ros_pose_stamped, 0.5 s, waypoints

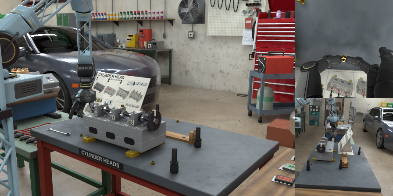R 597 -30 37, 0 0 -100, 24 97 0, 9, tips 0 -18 158, 30 109 169, 0 14 160, -30 107 170. Camera -809 -1011 524, 89 39 -21, 40 -92 0
pose: {position: {x: 0.5972, y: -0.0301, z: 0.0374}, orientation: {x: 0.122, y: 0.993, z: 0.001, w: 0.002}}
gripper: {position: 0.0091}
thumb: {thumb_x: 0.0000, thumb_y: -0.0183, thumb_z: 0.1578}
index: {index_x: 0.0303, index_y: 0.1087, index_z: 0.1689}
middle: {middle_x: 0.0000, middle_y: 0.0141, middle_z: 0.1598}
ring: {ring_x: -0.0303, ring_y: 0.1070, ring_z: 0.1697}

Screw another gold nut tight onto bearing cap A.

pose: {position: {x: 0.5324, y: -0.1304, z: 0.1987}, orientation: {x: 0.309, y: 0.951, z: -0.003, w: 0.001}}
gripper: {position: 0.0000}
thumb: {thumb_x: 0.0000, thumb_y: -0.0158, thumb_z: 0.1567}
index: {index_x: 0.0303, index_y: 0.1068, index_z: 0.1703}
middle: {middle_x: 0.0000, middle_y: 0.0107, middle_z: 0.1584}
ring: {ring_x: -0.0303, ring_y: 0.1054, ring_z: 0.1703}
